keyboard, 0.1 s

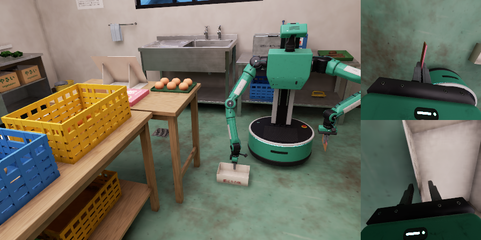R 392 1377 1844, -1 100 1, -31 1 -95, 40. L 969 989 1555, 0 100 0, -94 1 33, 2. Base. Camera 1435, -3 43 90, 100 7 0

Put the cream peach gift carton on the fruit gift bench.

R> f3 L> x2
